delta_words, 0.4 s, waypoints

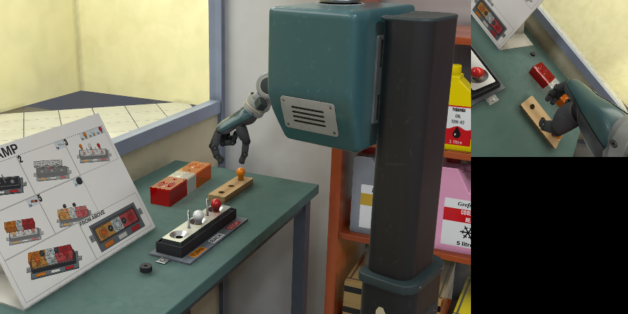R -11 526 1634, 0 100 0, -99 0 14, 40, tips 15 19 125, 23 74 125, 6 74 125, -10 40 66, -22 39 60. Base. Camera 636, 0 30 95, 100 0 0

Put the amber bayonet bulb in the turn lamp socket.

R right 24 down 25 away 82 ccw 13 open 1t500500500i500500500m500500500r500500500l500500499 B500500500
